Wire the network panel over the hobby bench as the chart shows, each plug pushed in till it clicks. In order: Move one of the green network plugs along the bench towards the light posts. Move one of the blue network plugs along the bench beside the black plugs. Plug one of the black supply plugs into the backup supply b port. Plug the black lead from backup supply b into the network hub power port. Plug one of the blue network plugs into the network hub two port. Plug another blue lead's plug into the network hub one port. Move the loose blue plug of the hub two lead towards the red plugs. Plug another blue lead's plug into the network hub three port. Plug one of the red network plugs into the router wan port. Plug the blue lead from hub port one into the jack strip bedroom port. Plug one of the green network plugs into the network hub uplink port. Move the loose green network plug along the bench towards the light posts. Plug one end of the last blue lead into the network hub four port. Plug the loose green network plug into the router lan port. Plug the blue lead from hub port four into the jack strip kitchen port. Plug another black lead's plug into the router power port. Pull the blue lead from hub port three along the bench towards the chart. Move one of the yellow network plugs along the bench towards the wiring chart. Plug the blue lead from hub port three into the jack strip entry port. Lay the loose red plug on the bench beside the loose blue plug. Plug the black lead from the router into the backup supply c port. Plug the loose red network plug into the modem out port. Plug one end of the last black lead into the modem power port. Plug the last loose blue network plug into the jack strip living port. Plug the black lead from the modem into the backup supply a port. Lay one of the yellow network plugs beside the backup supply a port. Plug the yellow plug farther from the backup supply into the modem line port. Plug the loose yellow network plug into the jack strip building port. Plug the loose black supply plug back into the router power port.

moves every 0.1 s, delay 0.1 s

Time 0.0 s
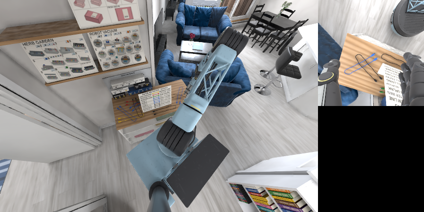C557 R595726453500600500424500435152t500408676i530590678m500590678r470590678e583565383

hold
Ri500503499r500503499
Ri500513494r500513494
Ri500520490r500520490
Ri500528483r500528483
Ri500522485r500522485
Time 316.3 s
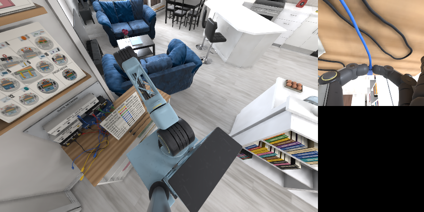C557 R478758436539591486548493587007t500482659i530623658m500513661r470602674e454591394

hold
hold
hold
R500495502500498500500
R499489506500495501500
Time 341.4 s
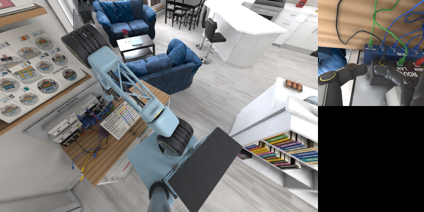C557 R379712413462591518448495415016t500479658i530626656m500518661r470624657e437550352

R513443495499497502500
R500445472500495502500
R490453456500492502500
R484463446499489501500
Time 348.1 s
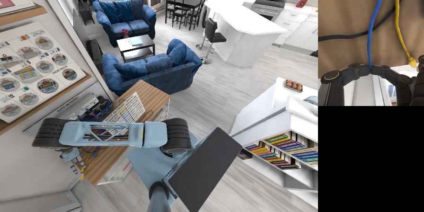C557 R314764284485595474568491427000t500488657i530615665m500505659r470614666e395607290

Ri500492505r500492505
Ri500492505r500493505
Ri500492505
Ri500492505r500496502
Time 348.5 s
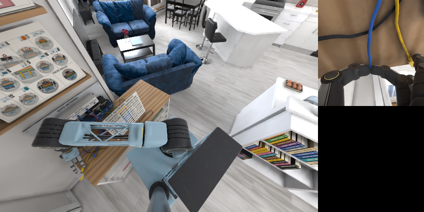C557 R314764284485595474568491427000t500488657i530605671m500505659r470607671e395607290

Ri500493504r500501499
Rt500515491i500495502m500477484r500501499
Rt500511493i500495502m500482488r500496502
Rt500508495i500494503m500487492r500493504
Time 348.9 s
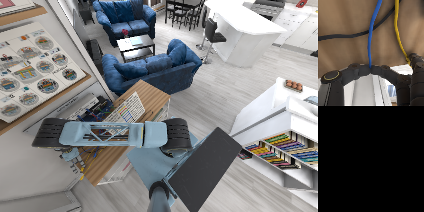C557 R314764284485595473568490427000t500488657i530599674m500505659r470605672e395607290

R500498500t500507496i500494503m500488493
R500494500
R501487500i500498501r500499500
R502479501500499501500t500508496
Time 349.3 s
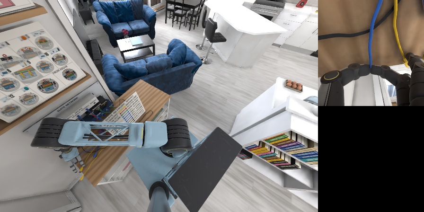C557 R314761284485595474568491427000t500487658i530594677m500506660r470599675e396604289

R503472501501498501500m500487492e505473501
R505469502501498501500r500498501
R507468503501497500500t500510495i500500499m500485491r500497501
R508469504501497500500m500485490
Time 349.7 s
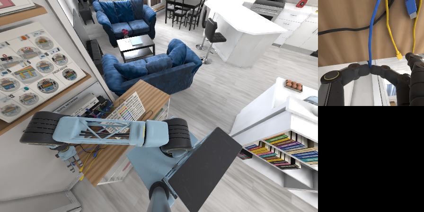C557 R316748285484595474570493429000t500487658i530594677m500506660r470597675e398592290

R510469504501497501500t500511494m500483489
R513471506500496500500t500512493m500481488r500499500
R514473507500495500500m500481487
R514478508500496500500t500514491m500479485
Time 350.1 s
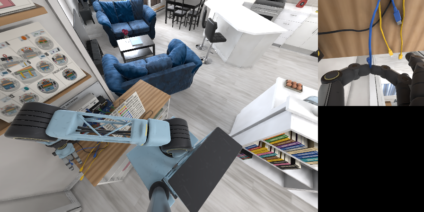C557 R321736287484595474574494434000t500488658i530594676m500506660r470595676e402579291

R513484506500497500500m500477484
R509490504t500515490m500476482e505488506
R505494502500498499500e502495504
Rt500516490m500475482
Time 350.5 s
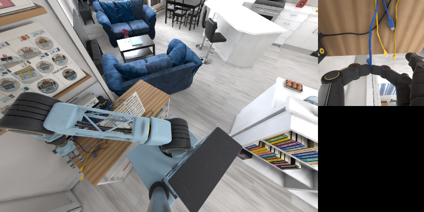C557 R326731289485595474577494436000t500488658i530594676m500506660r470595676e405573294

Rm500475481
Rt500516489m500474481
hold
hold
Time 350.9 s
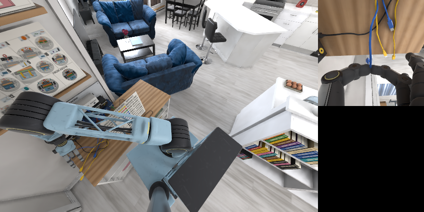C557 R326731289486595474577494436000t500488658i530594676m500506660r470595676e405573294

hold
hold
R503499501
R506497500500498500500
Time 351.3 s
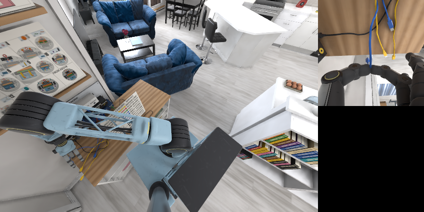C557 R326731289486595474577494436000t500488658i530594676m500506660r470595676e405572294

R510495499500496500500
R515494499500494500500
R522494498500492500500
R526493498500490500500
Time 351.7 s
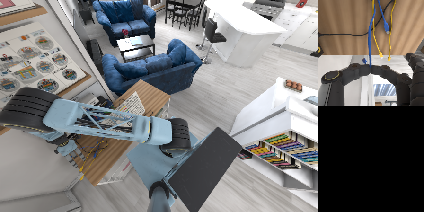C557 R332728289488595472582494443000t500488658i530594676m500506660r470595676e407568296

R528494496500488500500
R529496496500488499500
R529498497500487499500
R529500496500487499500
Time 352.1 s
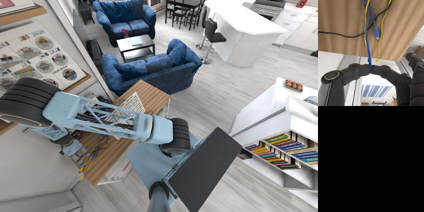C557 R345727287493595471591494459000t500488658i530594676m500506660r470595676e410562299

R529501495500487500500
R529503495500486500500
R528506496500486499500e501497500
R527509496500488499500e499501497
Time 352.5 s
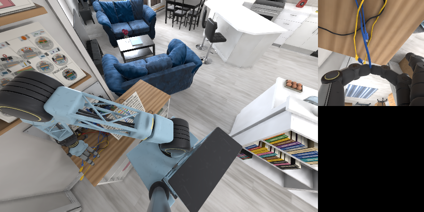C557 R357728285499595470598495479000t500488658i530594676m500506660r470595676e411560300

R524515496500489499500e497506500
R519521499500491500500e494512505
R513525502500494500500e491517508
R507527504500496500500
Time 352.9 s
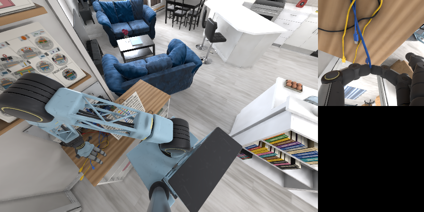C557 R366737284503596471600494492000t500488658i530594676m500506660r470595676e409564302

R504528506
R502528509500499500500
R502528511
R501527512
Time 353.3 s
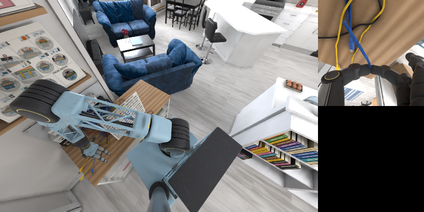C557 R367749288504595471600494495000t500488658i530594676m500506660r470595676e405575306

R501525512500500499500
R501522511e492521498
R502518509
R501514507500500500500
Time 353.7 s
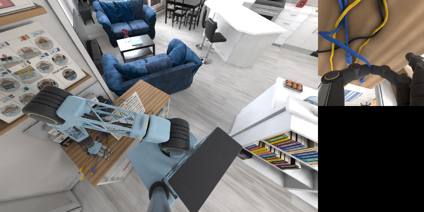C557 R368759292505595470600493495000t500488658i530594676m500506660r470595676e402584308

R500509507
R500505504
R501502501
hold
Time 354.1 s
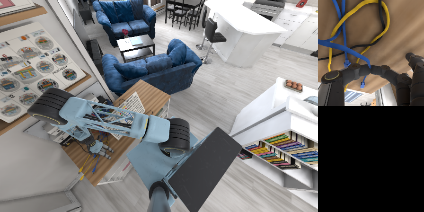C557 R368762294506595470600493495000t500488658i530594676m500506660r470595676e401586309

hold
hold
R503501498500501499500
R506502496500502499500
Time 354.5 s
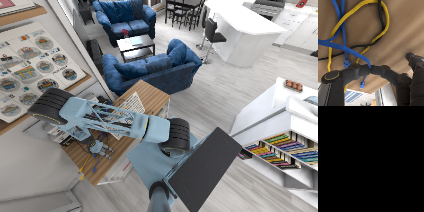C557 R368762294506595470600492494000t500488658i530594676m500506660r470595676e401586309

R510502494500504499500
R512503494500505499500
R513503493500505499500
R513504493500504499500
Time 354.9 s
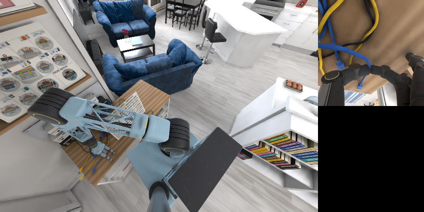C557 R373763291505595470599491488000t500488658i530594676m500506660r470595676e401586310

R510503495500503500500
R507502497500503500500
Rt500513491i500498501m500478485r500498501
R501500499t500510494i500495502m500483489r500495502
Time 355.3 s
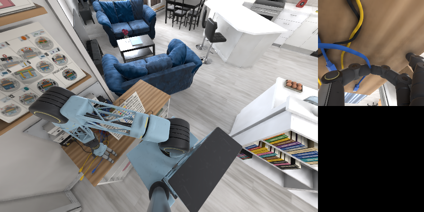C557 R376764289505595470598490484000t500488658i530595676m500506660r470595676e401586311

Rt500508495i500496502m500486491r500496502
Rt500510494i500498501m500483490r500499500
Ri500500501r500502499
Rt500506496i500505498m500491493r500510495
R500501500t500497499i500514493m500504498r500521489
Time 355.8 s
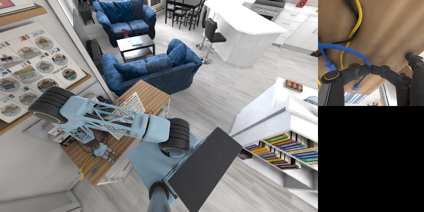C557 R376764289505595470598490484000t500488658i530594677m500506660r470592677e401586311

Rt500491501i500526484m500513500r500524486
Rt500490500i500518489m500514500r500521487
Rt500491501i500516489m500511501r500515489
Rt500496500i500509492m500505500
